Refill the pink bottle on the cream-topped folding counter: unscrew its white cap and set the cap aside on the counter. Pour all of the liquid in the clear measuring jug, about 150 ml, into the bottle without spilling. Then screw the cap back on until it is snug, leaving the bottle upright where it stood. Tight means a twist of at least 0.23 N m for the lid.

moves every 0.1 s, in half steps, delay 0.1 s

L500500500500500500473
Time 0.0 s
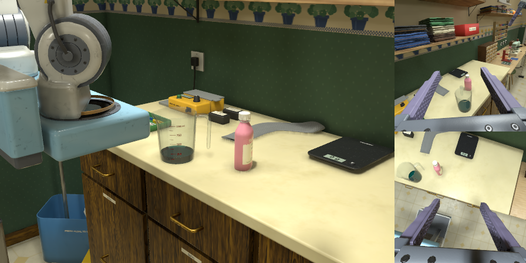C519 R526486454527590534579499439080e436438426 L410501555599507491491500400080e374442521

R506506495497498497500 L503506500504504502500
R515516486493496493500 L507514502514512503500
R532536473486492485500 L517528503529526508500
R549558459479486478500 L527544508548542513500
R558580451472476474500 L535558511560554512500
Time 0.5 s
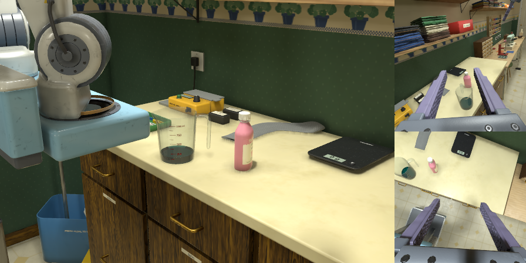C519 R529490451531590530581492442080e436438426 L412505555598512482481511402053e374442523

R561596448465468472500 L539566513569562509500
R557606455460460472500 L542568515571566505500
R549614465456454473500 L543568517572570501500
R539620477454446475500 L548568518569572495500
R530622491453440479500 L549568520568574491500
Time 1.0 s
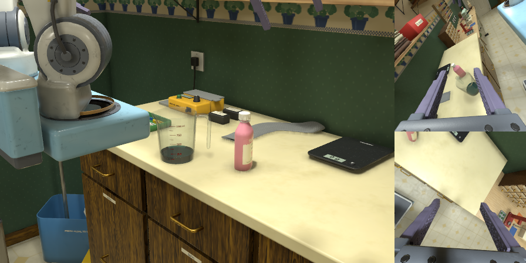C519 R542512441543589516589462474080e442437427 L421519558579535449439553442053e381447536

R521624505454436483500 L552566520564576486500
R514624517457432486500 L556564521561576483500
R506624530459428489500 L562562522559578481500
R499620540464426490500 L566560520556580478500
R491618549465426492500 L570560519553582475500
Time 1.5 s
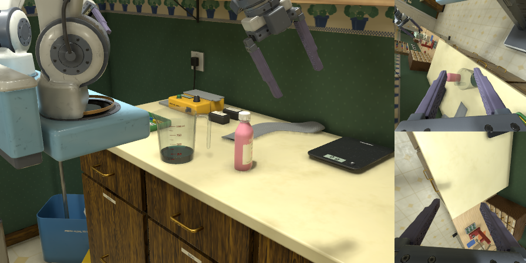C519 R546540444547588509581453535080e458437428 L433534563548557433433573514053e395453547

R486616555468426492500 L574558518552582473500
R481612565472426491500 L580556515548584472500
R478608570475426491500 L586552512545586472500
R475604578479424489500 L590552508539586471500
R473600583481424488500 L593550506538588470500
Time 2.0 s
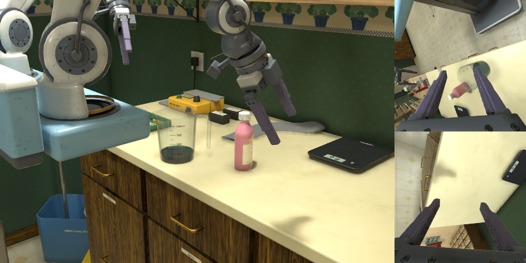C519 R542566457546587516543463582080e481443436 L451547566517575436480566572053e412460550

R473596588486424485500 L599546500535588470500
R472590593489426483500 L605544495532590470500
R472584598494426479500 L609542488531590471500
R473576605495426474500 L611540481528590471500
R475568611500426467500 L611536475526590472500
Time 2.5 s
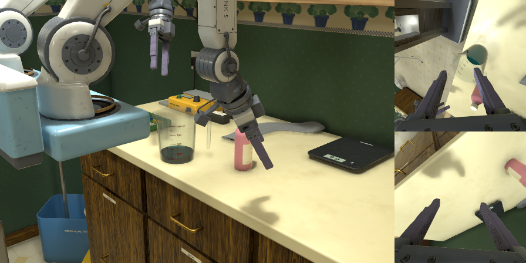C519 R536587478543584533485470594080e501458451 L474557565496588453548543577053e431467546

R477558618504428463500 L613534468523588472500
R476546624510430458500 L613530462522586474500
R476532629514430454500 L612528455521584475500
R475518628519434447500 L609524447520584478500
R475504625521440444500 L606522441520582478500
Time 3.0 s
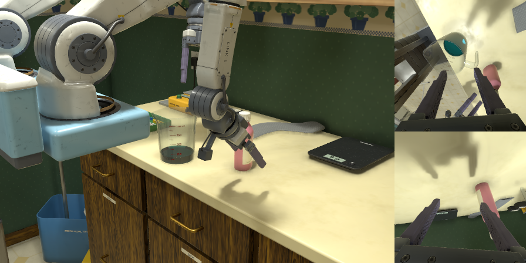C519 R531598505541568560430481569080e510479469 L499564557490596475593518532053e447474537

R478494605521450450500 L604520435519580479500
R485488580518464461500 L603518431518578481500
R493490548513478476500 L596516426516576482500
R496494523507490487500 L589514425515570483500
L571510436512558486500
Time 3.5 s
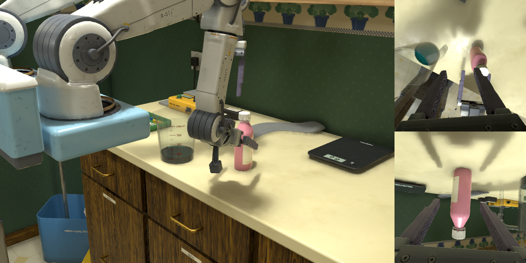C519 R528597524537547580409499542080e510494478 L522568542495600494596503472053e459481523

L554506449509544492500
L532502470506526495500
R500500500 L516502485
hold
L500500500
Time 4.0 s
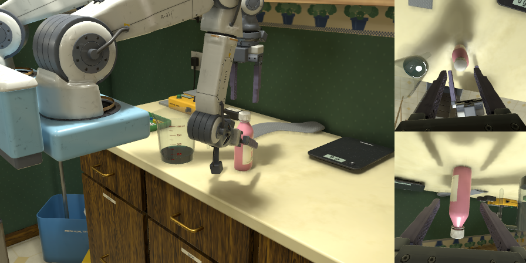C519 R527597525537546581409500542080e510495479 L531570533500600500586501449053e463485516

hold
hold
R501502504 L500504500
R504506510 L500510500
R509512522500498500500 L500518500
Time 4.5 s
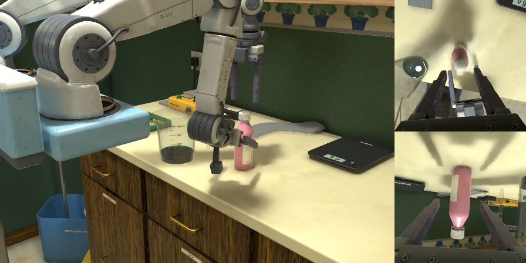C519 R528597525537546581409500542080e510495479 L531570533500600500586500449053e463485516

R515518533 L501526501
R520524542 L501534501499502499500
R521528549 L501538501
R521526549 L499538501
R519522543 L500534500
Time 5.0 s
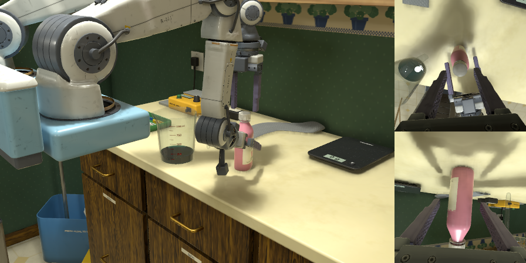C519 R531602533537545581409500541080e509499482 L531577533500600499586500448053e464488516

R513516532 L500528500
R508512520 L500520500
R505506511 L500510500
hold
hold
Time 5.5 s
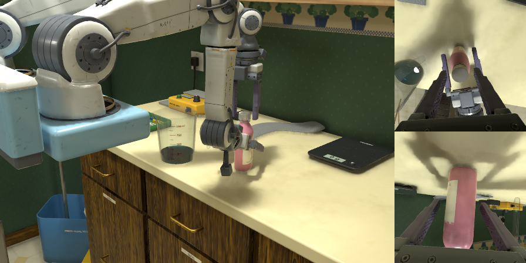C519 R534605539537546581409500541080e508503484 L531582533500600499586499448053e465490517

R500500500500500500494 L500500500500500500494
hold
R500500500500500500494 L500500500500500500494
hold
R500500500500500500494 L500500500500500500494
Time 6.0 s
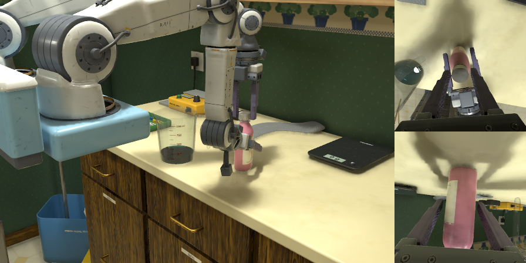C519 R534605539537546581409500541068e508503484 L531582533500600499586499448041e465491517

hold
R500500500500500500494 L500500500500500500494
hold
R500498500500500500494 L500500500500500500494
hold
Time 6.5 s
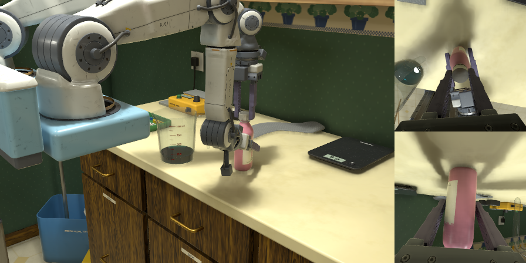C519 R534606539537546581409500541050e508503484 L532582533500600499586499448031e465491517

R500498500500500500494
hold
R500500500500500500494
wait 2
L500500500500484500500
L500500500500460500500
L500500500500426500500
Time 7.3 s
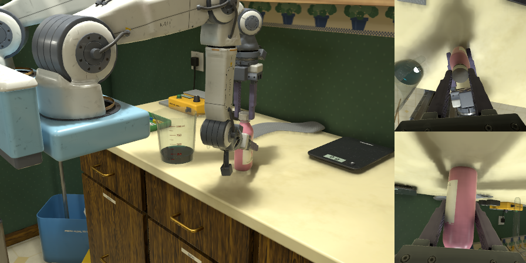C519 R534605539536546581409500541047e508503484 L531582533500600499586500449031e465491517

R501500499 L500500500500398500500
L500500500500380500500
L499500499500372500500
L499500499501370501500
L499500499500370503500
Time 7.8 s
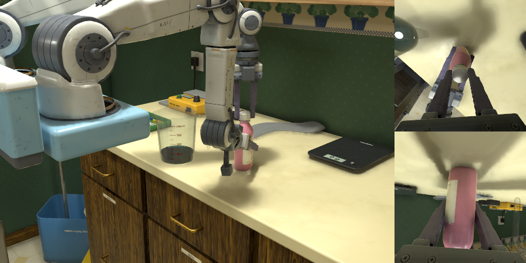C519 R534605539536546581409500541047e508503484 L532582533501600500598499521031e465490516

L497500500499372501500
L497500500499372501500
L497500500499372501500
R500500500501500501500 L499502499499370501500
L499502499499370501500
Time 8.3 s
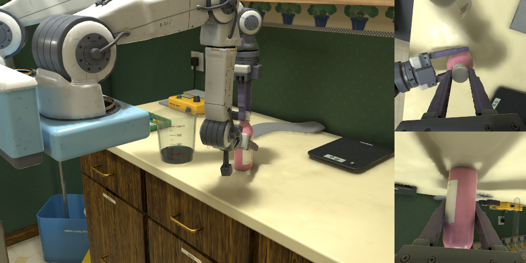C519 R534605539537546581409500541047e508503484 L532582533501600500536500593031e465490516

L499502499499372501500
L499502499499372501500
L499502499497372500500
L499502499497372500500
L499502499497370500500
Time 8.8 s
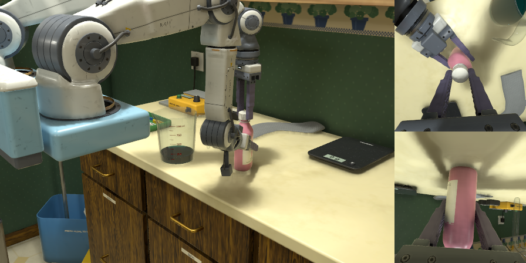C519 R534605539536545581409500541047e508503484 L532581533500600501441500581031e465490516

L499504499497370500500
L499504499497370500500
L500504497497372500500
L500504497499372499500
L500504497499372499500
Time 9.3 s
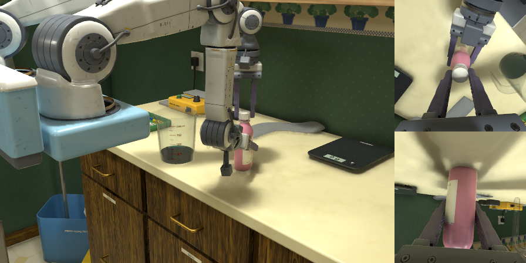C519 R534605539536545581409500541047e508503484 L531581533500600500400500495031e465490516

L500504497499372499500
L501504499499370499500
L501504499499370499500
L501506499499380499500
L501506499499396499500
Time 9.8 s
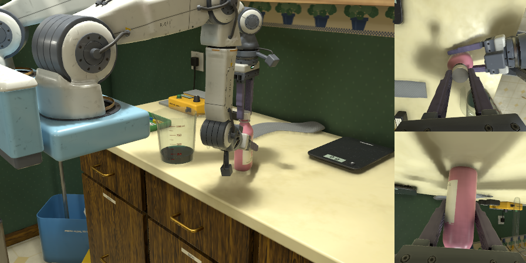C519 R534605539536545581409500541047e508503484 L531581533500600500449500414031e465490516

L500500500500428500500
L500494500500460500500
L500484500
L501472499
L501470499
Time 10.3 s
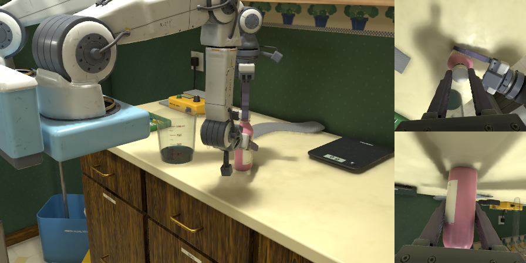C519 R534605539536545581409500541047e508503484 L531580533500600500499500400031e465490516

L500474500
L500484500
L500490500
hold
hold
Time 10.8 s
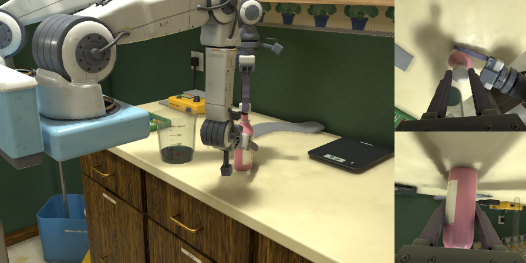C519 R534605539536545581409500541047e508503484 L531575533500600500499500400031e464487516

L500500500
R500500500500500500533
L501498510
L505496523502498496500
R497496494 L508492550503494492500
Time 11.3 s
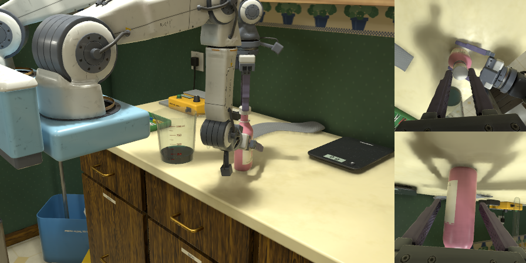C519 R534605539536545581409500541080e508503484 L532575533500600500499500400030e464487516

R493490484 L509492577503488489500
R486480464 L501500598503486489494
R478472444 L492514609503484492500
R468470425497500506500 L480532607503484494500
R463476411492500515500 L466550601501484499500
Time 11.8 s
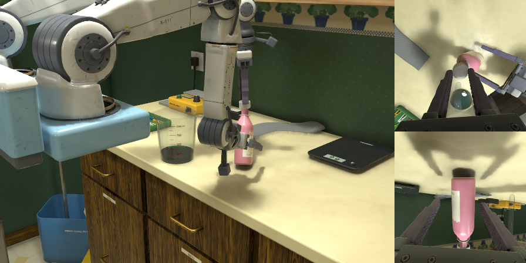C519 R532602534536546581409500541080e509500482 L533575550507600502507502400030e462489524

R453484409485496525500 L455568589500486503500
R442492415476488536494 L450580578498486504500
R428486450471474536500 L447588566497488506500
R421474489469460529494 L446594559497488506500
R427460536473450512500 L446596551496490507500
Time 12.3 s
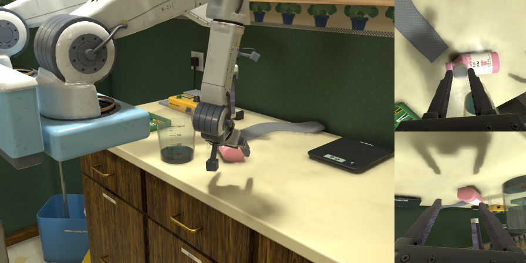C519 R520599516521561576408487536074e512486471 L523590570505600502518501402030e460498536

R443452570479448495494 L449598545497490506500
R463450595488452484500 L458590537497492506500
R479452603494458479494 L468578527498494504500
R492462590498468480500 L481560518500496503500
R498472571499476484494 L489550505
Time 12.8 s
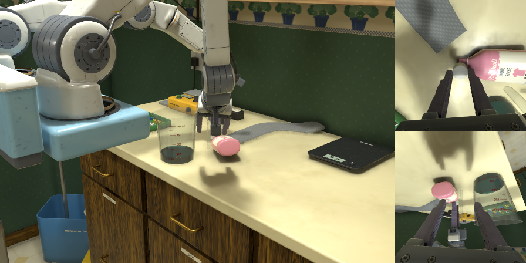C519 R509589530496572569400492502056e499471474 L513610580501600500525499403031e459512543

R501486545499486490500 L493554504503498503504
R501492521500494494494 L497530500501500501521
L493530498
R501500501500500500494
R500498497 L501494499
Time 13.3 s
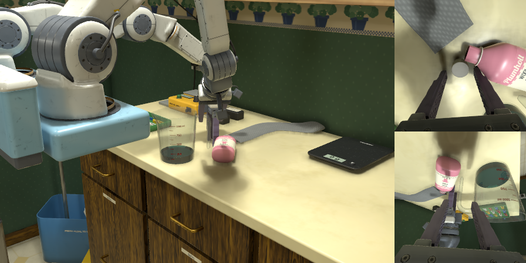C519 R509585540494573568400500491044e494470477 L512618581500600500526500403052e458519544

R501500499500500500496 L500488500
L500476500
L500464500
L501456501
L500452500
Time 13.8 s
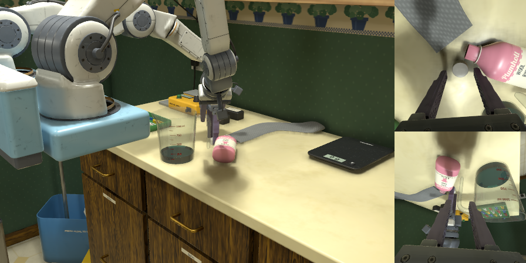C519 R509585540494573568400500491034e494470477 L512614581500600500526500403052e458516544

L500456500
L499466499
L499482499
L500490500
L500498500
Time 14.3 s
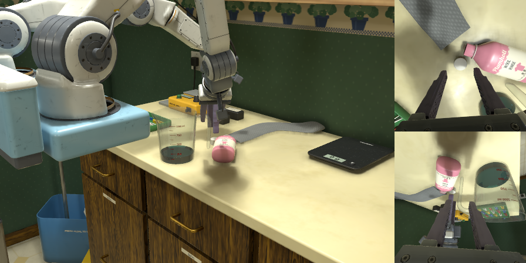C519 R509585540494573568400500491034e495470477 L512606581500600500526500403052e458509544

hold
hold
hold
hold
hold
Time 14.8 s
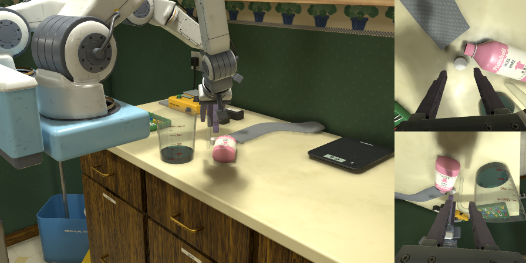C519 R509585540494573568400500491034e495470477 L512606581500600500526500403052e458509544

hold
hold
hold
hold
hold
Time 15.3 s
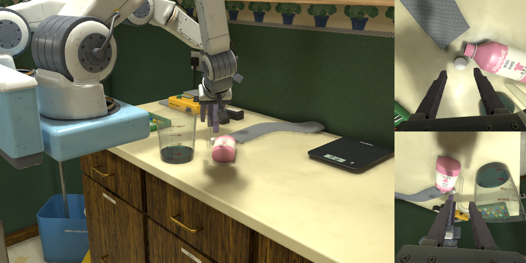C519 R509585540494573568400500491034e495470477 L512606581500600500526500403052e458509544

hold
hold
hold
hold
hold
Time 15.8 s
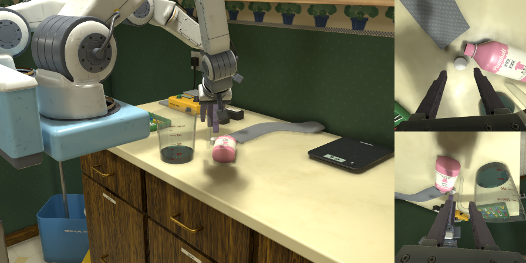C519 R509585540494573568400500491034e495470477 L512606581500600500526500403052e458509544

hold
hold
hold
hold
hold
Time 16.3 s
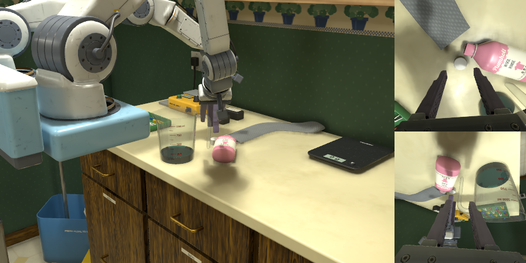C519 R509585540494573568400500491034e495470477 L512606581500600500526500403052e458509544

hold
hold
hold
hold
hold
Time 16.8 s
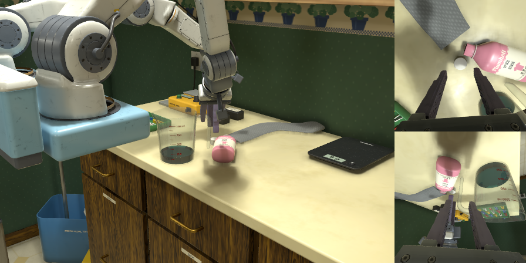C519 R509585540494573568400500491034e495470477 L512606581500600500526500403052e458509544

hold
hold
hold
hold
hold
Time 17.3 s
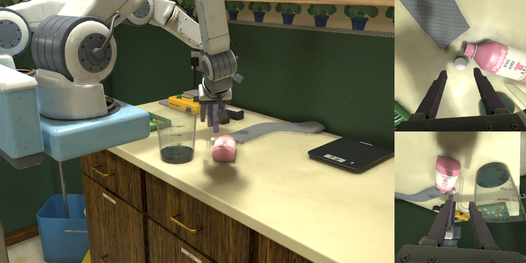C519 R509585540494573568400500491034e495470477 L512606581500600500526500403052e458509544

hold
hold
hold
hold
hold
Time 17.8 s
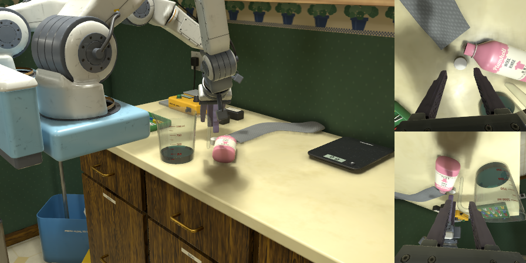C519 R509585540494573568400500491034e495470477 L512606581500600500526500403052e458509544

hold
hold
hold
hold
hold
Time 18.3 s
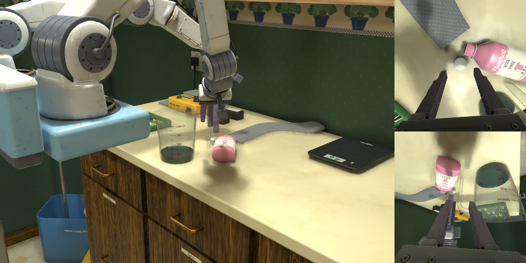C519 R509585540494573568400500491034e495470477 L512606581500600500526500403052e458509544

hold
hold
hold
hold
hold
